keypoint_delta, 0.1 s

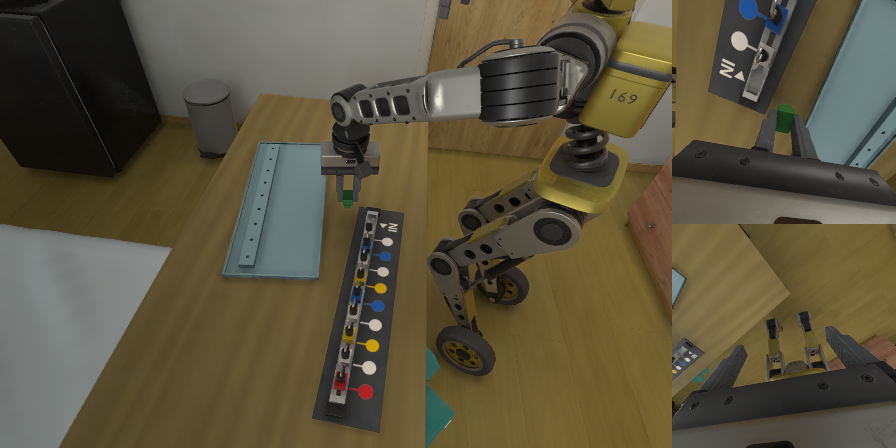R 286 341 1028, 0 100 0, 59 0 81, 110. L 31 576 620, -1 100 0, -100 -1 -2, 20. Base. Camera 641, 1 73 68, 100 -1 0

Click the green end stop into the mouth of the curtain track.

R500500500 L535502481523500502482500496 B500500500
